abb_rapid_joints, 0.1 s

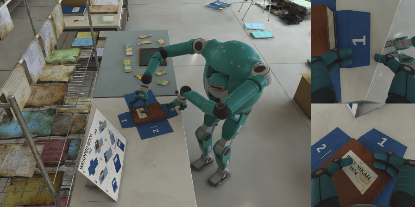R joints 36 66 -36 100 63 -32 101, 573 -276 44, 65 40 -64, 46 -88 -9, 46, tips 0 -32 130, 12 31 131, -12 31 130. L joints 85 20 -82 99 -112 61 -105, 343 -152 23, 0 -38 -93, -91 38 -15, 46, tips 0 32 130, 12 -31 130, -12 -31 131. Torso joints 461. Base. Camera 1323 889 1277, -47 -61 -64, -79 62 -1
T_ROB_R: MoveAbsJ [36.2,65.7,-35.7,99.9,62.9,-32.0,100.5], vmax, fine, tool0;
T_ROB_R: g_MoveTo 45.6;
T_ROB_R: Set_thumb [0.0,-31.9,129.5];
T_ROB_R: Set_index [11.5,30.9,130.7];
T_ROB_R: Set_middle [-11.5,30.7,130.2];
T_ROB_L: MoveAbsJ [85.4,20.1,-82.1,99.1,-112.1,60.8,-105.4], vmax, fine, tool0;
T_ROB_L: g_MoveTo 45.9;
T_ROB_L: Set_thumb [0.0,32.0,129.8];
T_ROB_L: Set_index [11.5,-31.2,130.4];
T_ROB_L: Set_middle [-11.5,-30.8,130.5];
Set_torso [460.6];
Set_base [0.0,0.0,0.0];

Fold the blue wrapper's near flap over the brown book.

T_ROB_R: MoveAbsJ [36.2,65.6,-35.8,99.7,63.2,-31.9,100.4], vmax, fine, tool0;
T_ROB_R: g_MoveTo 46.4;
T_ROB_R: Set_thumb [0.0,-32.0,129.5];
T_ROB_R: Set_index [11.5,31.5,130.9];
T_ROB_R: Set_middle [-11.5,32.7,131.3];
T_ROB_L: MoveAbsJ [85.5,20.1,-82.1,99.1,-112.1,60.9,-105.4], vmax, fine, tool0;
T_ROB_L: g_MoveTo 46.6;
T_ROB_L: Set_thumb [0.0,32.6,129.3];
T_ROB_L: Set_index [11.5,-31.5,130.5];
T_ROB_L: Set_middle [-11.5,-31.1,130.6];
